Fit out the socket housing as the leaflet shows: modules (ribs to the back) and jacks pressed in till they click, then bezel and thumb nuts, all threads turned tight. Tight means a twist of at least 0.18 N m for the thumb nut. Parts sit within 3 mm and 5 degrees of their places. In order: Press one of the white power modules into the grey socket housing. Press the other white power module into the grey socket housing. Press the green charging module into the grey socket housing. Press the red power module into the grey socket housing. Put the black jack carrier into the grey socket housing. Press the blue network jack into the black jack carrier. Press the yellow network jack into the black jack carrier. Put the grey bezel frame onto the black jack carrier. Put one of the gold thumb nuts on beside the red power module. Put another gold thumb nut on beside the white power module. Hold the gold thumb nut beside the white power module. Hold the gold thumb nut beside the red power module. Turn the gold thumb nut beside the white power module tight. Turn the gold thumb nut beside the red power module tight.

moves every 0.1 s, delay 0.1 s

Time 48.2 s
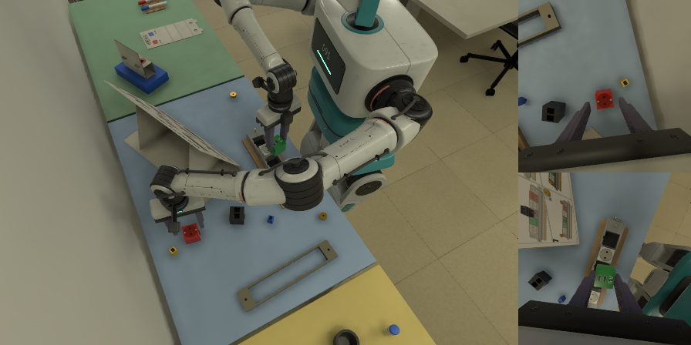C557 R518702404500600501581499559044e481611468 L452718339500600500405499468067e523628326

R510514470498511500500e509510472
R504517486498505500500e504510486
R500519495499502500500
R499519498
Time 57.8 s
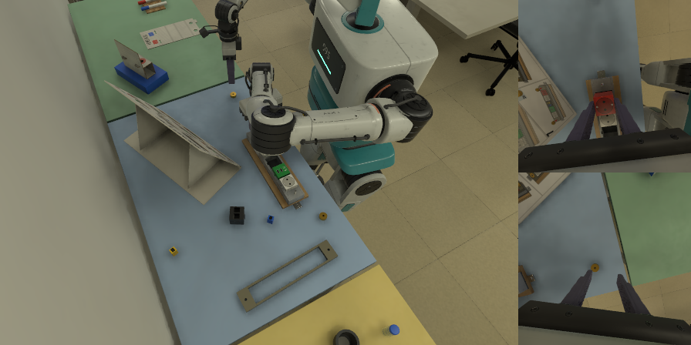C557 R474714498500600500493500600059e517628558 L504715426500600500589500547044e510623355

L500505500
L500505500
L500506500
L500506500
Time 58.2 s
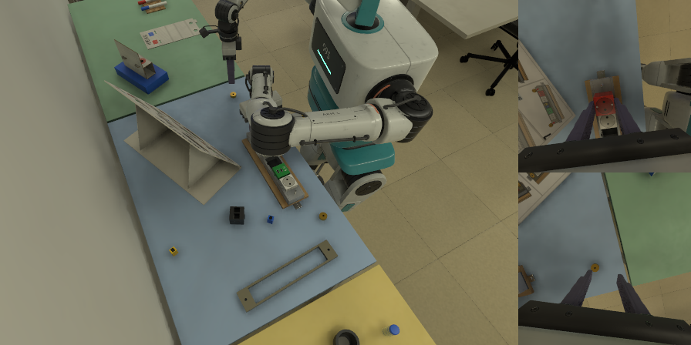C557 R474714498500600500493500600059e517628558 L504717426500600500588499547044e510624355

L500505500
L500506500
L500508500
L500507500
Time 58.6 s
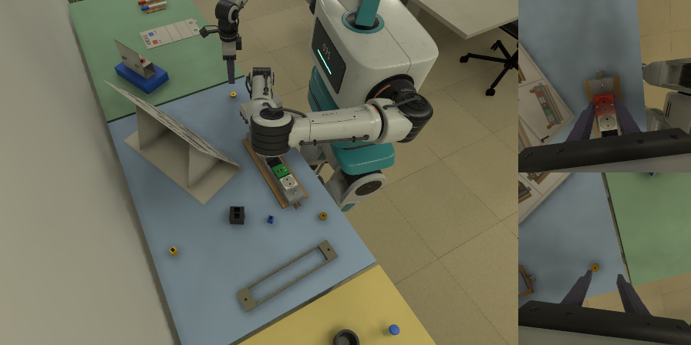C557 R474714498500600500493500600059e517628558 L504719426500600500588500547044e509625356

L500507500
L500509500
L500510500
L500511500
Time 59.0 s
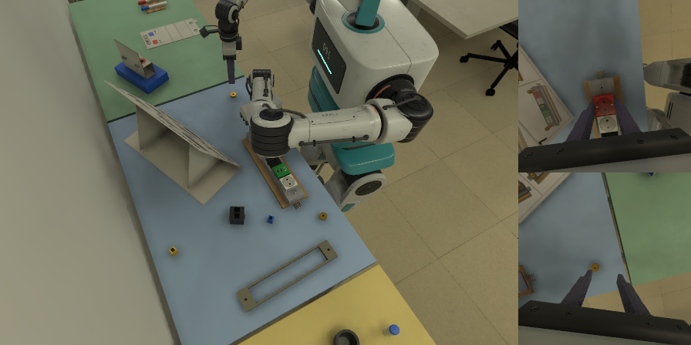C557 R474714498500600500493500600059e517628558 L504721426500600500588500547044e509626356

L500510500
L500510500
L500511500
hold
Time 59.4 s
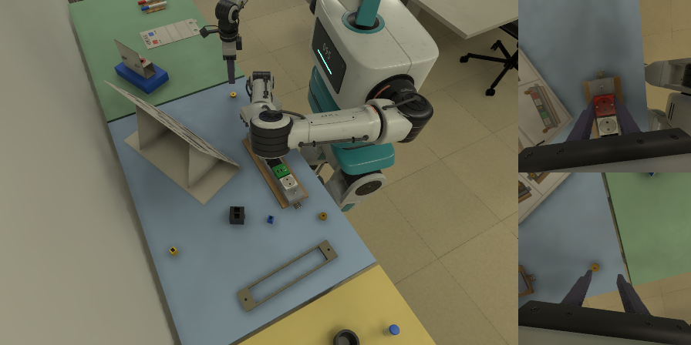C557 R474714498500600500493500600059e517628558 L504722426500600500588500547044e509627356

L499500500
hold
hold
hold
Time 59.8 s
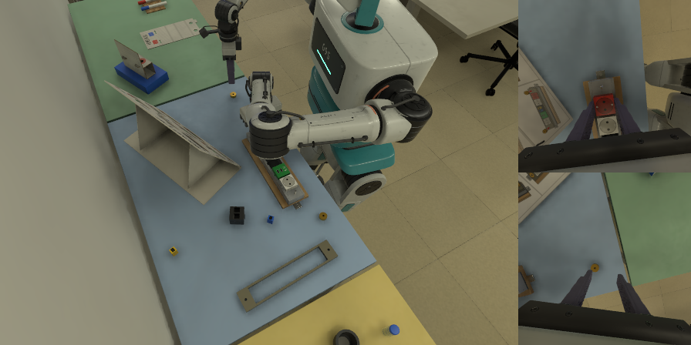C557 R474714498500600500493500600059e517628558 L504722426501600500588499547044e509627356

hold
hold
L500501500500500500523
hold
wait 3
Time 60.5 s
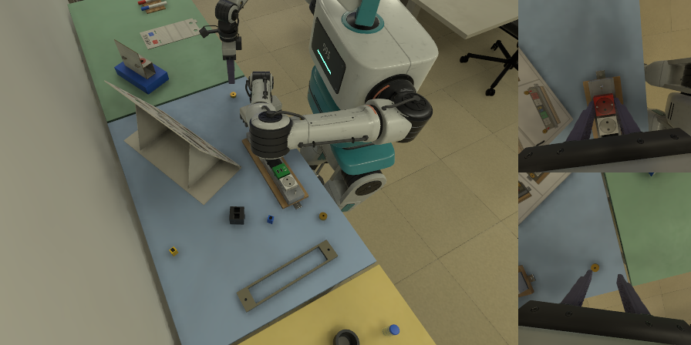C557 R474714498500600500493500600059e517628558 L504722426501600500588499547052e509627356

L500500500
hold
L500494500
L500487500
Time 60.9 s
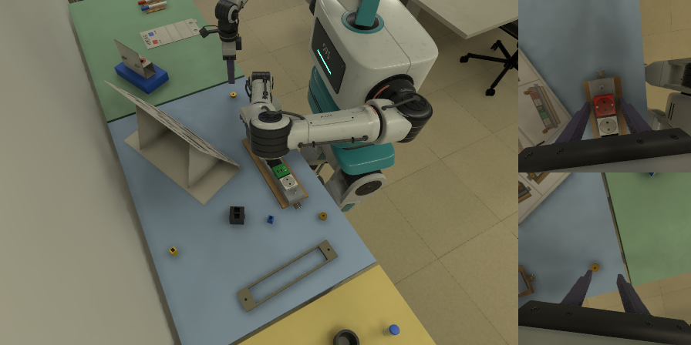C557 R474714498500600500493500600059e517628558 L504722426501600500588499547067e509628356

L500478499
L500470496
L498466485500503501500
L495466471500506501500
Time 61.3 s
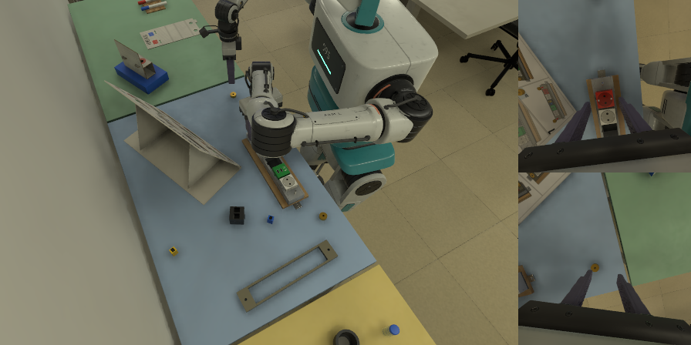C557 R474714498500600500493500600059e517628558 L504711424500600500589500546067e510623354

L492472459500508500500e518482460
L491479452499509499500e522485456
L490487448499510499500
L489495447499510500500
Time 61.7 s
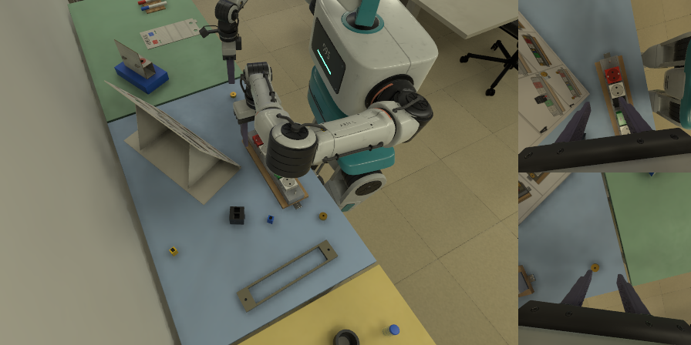C557 R474714498500600500493500600059e517628558 L501700406500600501594500534067e518615337

L488501446499509500500
L487504446499509500500
L486508447499509500500e527506470
L485514449500510500500e525508475
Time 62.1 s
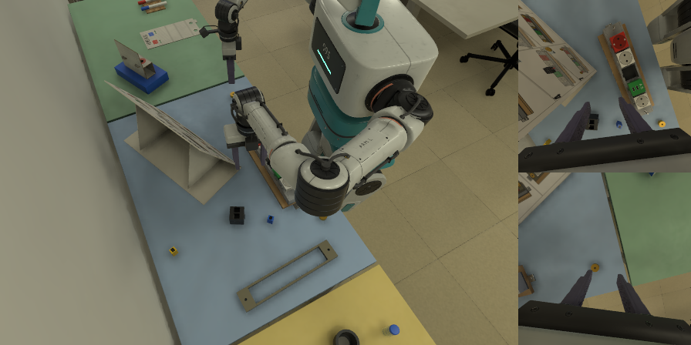C557 R474714498500600500493500600059e517628558 L496700382500600500598500520067e531617319

L484521452500510500500
L484527456499509500500
L486527464499508501500
L489525472499507501500
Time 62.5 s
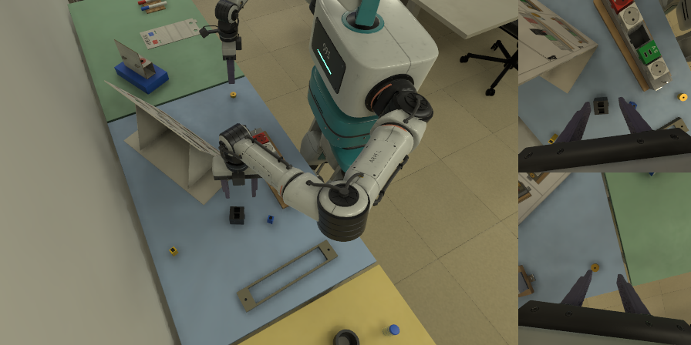C557 R474714498500600500493500600059e517628558 L489710361500600501600500506067e540622310

L493519483
L496512493499501500500
L499507498
L500504500
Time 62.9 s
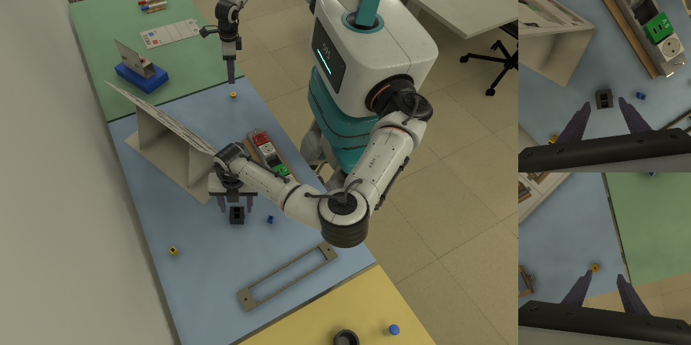C557 R474714498500600500493500600059e517628558 L487718355500600500600500501067e542627309

L500502500
hold
hold
L499505500500501500500
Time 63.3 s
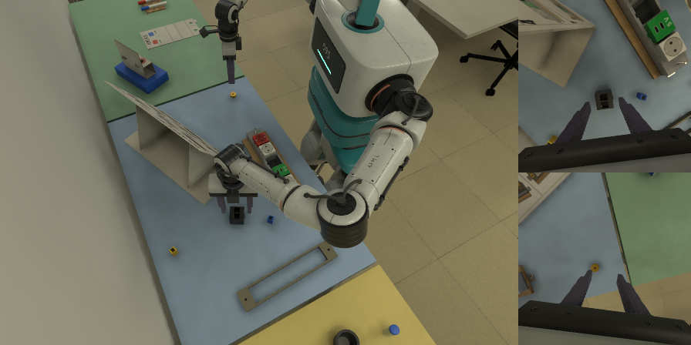C557 R474714498500600500493500600059e517628558 L487719355500600500600500501067e541627309

L499511501
L499515501501501500500e497505502
L500516500e496504503
L500512500e497504502
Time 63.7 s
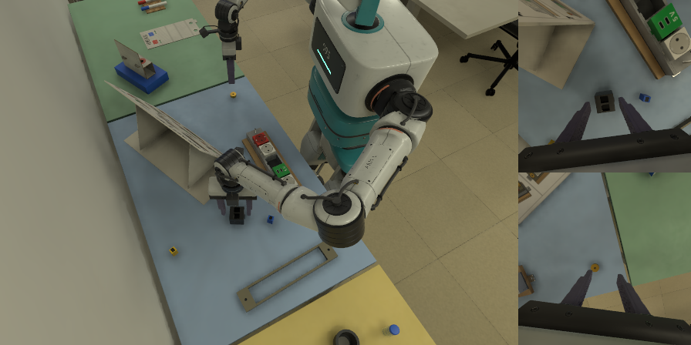C557 R474714498500600500493500600059e517628558 L486724355500600501600500500067e540629310

L500507500
hold
hold
L500500500
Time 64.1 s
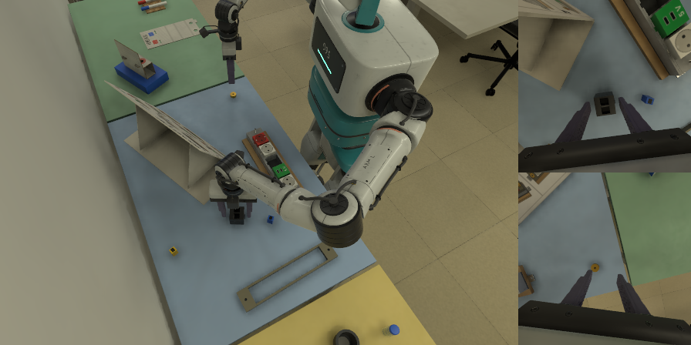C557 R474714498500600500493500600059e517628558 L486726355500600501600500500067e540630310

hold
L500500500500500500460
L500500500500500500460
L500500500500500500460
L500500500500500500460
L500500500500500500460
L500500500500500500490
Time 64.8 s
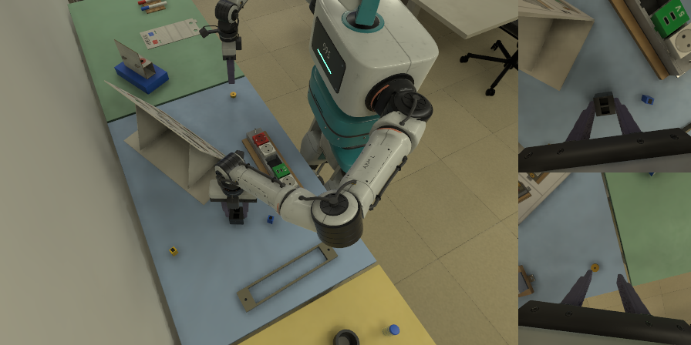C557 R474714498500600500493500600059e517628558 L486726355500600501600500500044e540630310

L500499500500500500490
L500493500500501500490
L501486501500503500500
L502479503499511500500
L503475505499521500500
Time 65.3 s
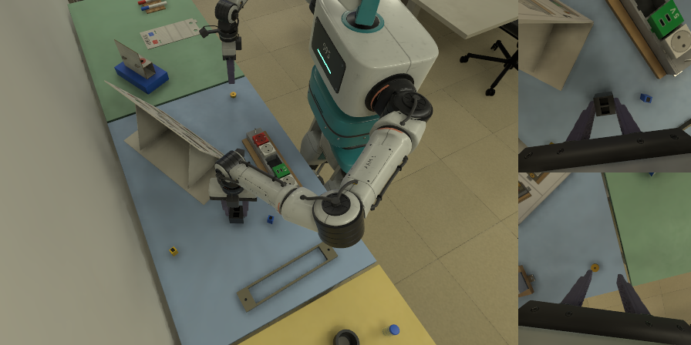C557 R474714498500600500493500600059e517628558 L486723355500600501600500498044e540629309

L504478507500527500500
L504483507500530499500
L504486507500531499500e499491502
L505486509500531500500
